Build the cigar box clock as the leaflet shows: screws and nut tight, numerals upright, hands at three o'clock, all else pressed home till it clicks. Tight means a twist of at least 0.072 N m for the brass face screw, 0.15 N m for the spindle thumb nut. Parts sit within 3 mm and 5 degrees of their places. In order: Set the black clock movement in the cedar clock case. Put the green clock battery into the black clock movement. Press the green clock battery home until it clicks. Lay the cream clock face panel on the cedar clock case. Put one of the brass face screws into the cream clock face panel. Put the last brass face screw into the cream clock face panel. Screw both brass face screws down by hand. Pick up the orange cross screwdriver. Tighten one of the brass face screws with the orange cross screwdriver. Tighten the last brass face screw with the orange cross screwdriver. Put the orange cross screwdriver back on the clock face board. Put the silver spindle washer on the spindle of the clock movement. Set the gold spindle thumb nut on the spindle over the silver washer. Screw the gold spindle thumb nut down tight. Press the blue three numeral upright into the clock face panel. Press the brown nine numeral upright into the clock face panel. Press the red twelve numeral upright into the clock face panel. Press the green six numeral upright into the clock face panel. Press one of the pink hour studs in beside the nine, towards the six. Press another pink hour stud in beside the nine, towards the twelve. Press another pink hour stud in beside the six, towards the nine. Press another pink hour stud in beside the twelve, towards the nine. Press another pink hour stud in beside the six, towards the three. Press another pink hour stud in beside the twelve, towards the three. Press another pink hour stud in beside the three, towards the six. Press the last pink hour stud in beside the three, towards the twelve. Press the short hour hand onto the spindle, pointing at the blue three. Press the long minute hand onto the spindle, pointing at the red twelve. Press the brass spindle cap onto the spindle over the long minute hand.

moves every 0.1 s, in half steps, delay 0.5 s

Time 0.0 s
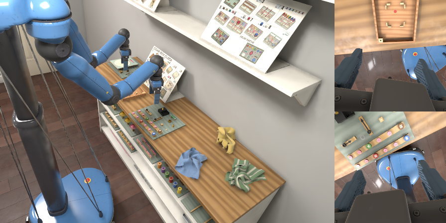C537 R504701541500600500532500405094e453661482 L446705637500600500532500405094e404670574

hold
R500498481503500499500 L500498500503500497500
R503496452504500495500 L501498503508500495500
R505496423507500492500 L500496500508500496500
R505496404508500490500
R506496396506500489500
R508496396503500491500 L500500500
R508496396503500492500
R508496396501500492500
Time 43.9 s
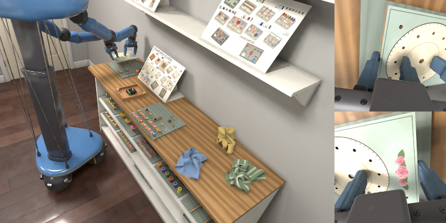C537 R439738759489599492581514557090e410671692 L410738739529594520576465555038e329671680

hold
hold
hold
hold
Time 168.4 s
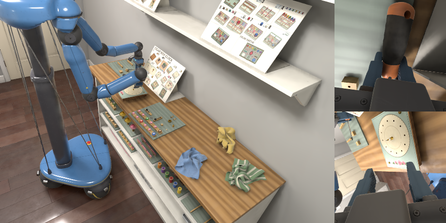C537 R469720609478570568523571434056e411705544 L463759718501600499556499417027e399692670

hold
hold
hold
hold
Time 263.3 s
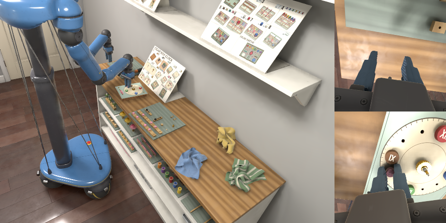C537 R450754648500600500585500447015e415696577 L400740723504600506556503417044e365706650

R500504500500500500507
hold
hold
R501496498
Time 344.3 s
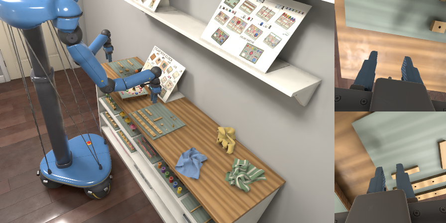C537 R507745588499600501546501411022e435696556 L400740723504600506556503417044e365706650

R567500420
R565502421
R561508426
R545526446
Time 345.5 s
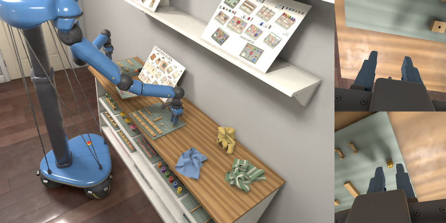C537 R539752549500600500546500411022e461679544 L400740723504600506556503417044e365705650

R500520500
R500510500
R500502500
hold
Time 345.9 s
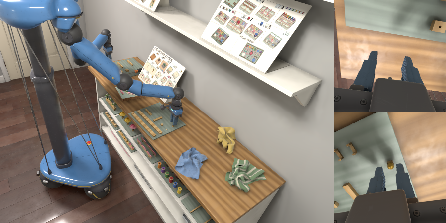C537 R539755549500600500546500411022e461679544 L400740723504600506556503417044e365706650

R498500499500500500478
hold
hold
hold
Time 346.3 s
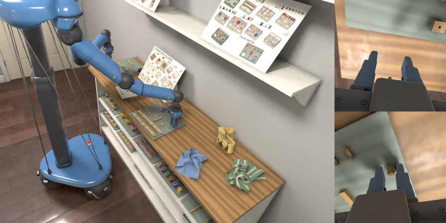C537 R539758549500600500546500411022e462678544 L400740723504600506556503417044e365706650

hold
hold
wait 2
R500474500
R499450504
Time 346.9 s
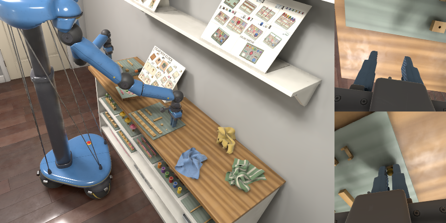C537 R539758549500600500546500411011e462678544 L400740723504600506556503417044e365706650

R485436518
R467436537
R448460560
R436486577
R431500584
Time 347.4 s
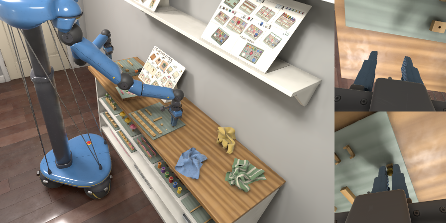C537 R539751550500600500546500411011e460680544 L400740723504600506556503417044e365705650

R431502584
R430502581
R430500581
R432500582
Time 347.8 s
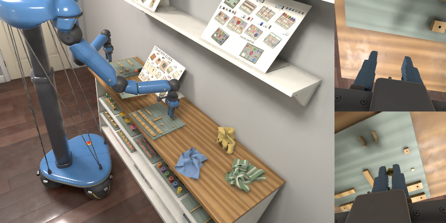C537 R529744561501600500546499411011e450688548 L399740723504600506556503417044e365706650

R432500582
R432502582
R432502582
R432500582
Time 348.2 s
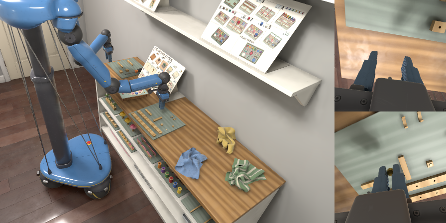C537 R514744580501600500546499411011e438695554 L400740723504600506556503417044e365706650

R432500582
R434500582
R432500582
R433500580
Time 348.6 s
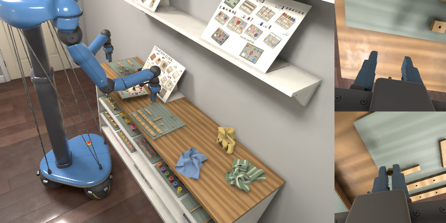C537 R497744600501600500546499411011e430697559 L400740723504600506556503417044e365706650

R432500582
R432500582
R435500579
R447506564
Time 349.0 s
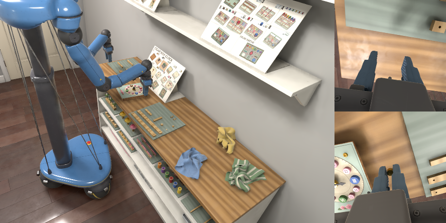C537 R483744616501600500546499411011e424698564 L400740723504600506556503417044e365706650

R461510548
R480506525
R494502506
hold
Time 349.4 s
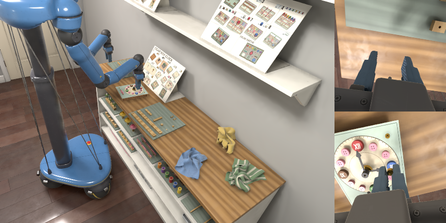C537 R467745636500600499546499411011e420697571 L400740723504600506556503417044e365706650

hold
R501508498
R503516499
R500516500500498500500
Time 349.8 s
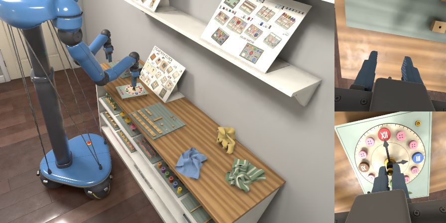C537 R463746641500600500546500411011e419696575 L400740723504600506556503417044e365706650

R500514500
hold
hold
R501500498
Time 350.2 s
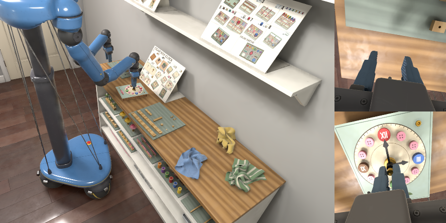C537 R463748641500600500546500411011e419696574 L399740723504600506556503417044e365706650

R501492498
hold
hold
hold
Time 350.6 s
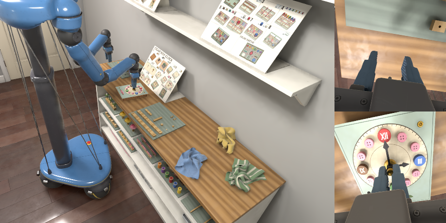C537 R463749641500600500547500412011e419696574 L399740723504600506556503417044e365705650

hold
R499496502
hold
hold
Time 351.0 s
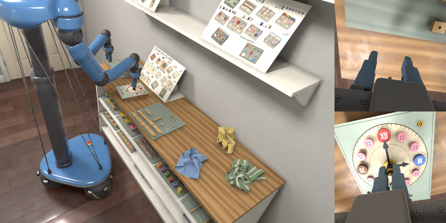C537 R463748641500600500547500412011e419696574 L400740723504600506556503417044e365706650

hold
R499500497
R501504498500500500515
R500504500500500500508
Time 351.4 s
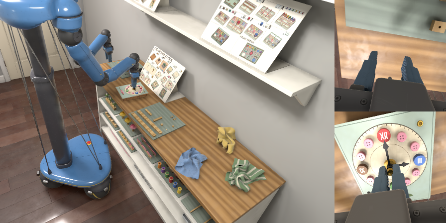C537 R463748641500600500547500412011e419696574 L400740723504600506556503417044e365706650

hold
hold
hold
hold
hold
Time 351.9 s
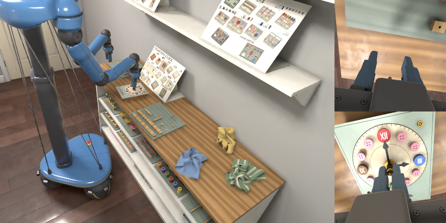C537 R463749641500600500547500412011e419696574 L400740723504600506556503417044e365705650

hold
R500470500503500499500
R500438500506500496540
R500414500509500493540
